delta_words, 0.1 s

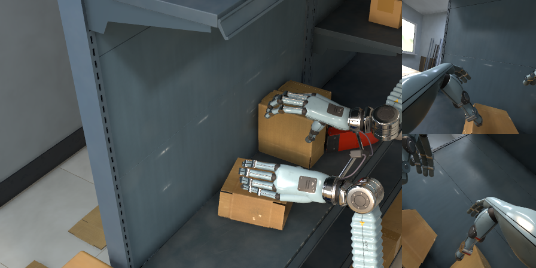R 190 921 1313, -51 77 39, -79 -59 13, 108, tips 16 22 126, 25 155 128, 7 155 127, -11 156 123, -28 156 103. L 124 936 1138, -22 58 78, 95 30 5, 108, tips 16 -23 126, 25 -155 128, 6 -155 127, -11 -156 123, -28 -156 103. Camera 1124, -3 58 81, 100 5 0

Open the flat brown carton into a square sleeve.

done
